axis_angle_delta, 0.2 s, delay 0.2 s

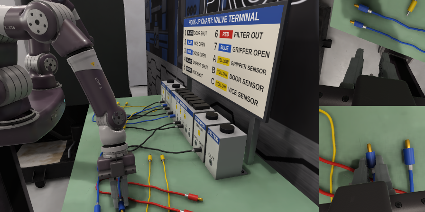R 345 -403 18, 1 -37 -93, -100 -2 -1, 15. L 246 425 164, 0 1 -100, 18 -98 -1, 30. Base. Camera 345 -841 448, 23 91 -35, 97 -25 -1

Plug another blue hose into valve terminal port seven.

right position: 0.0 -0.1 1.2; rotation: 0.04 0.08 1.00 0.5; gripper: 0.0
left position: 0.0 0.0 0.0
base: 0.0 0.0 0.0
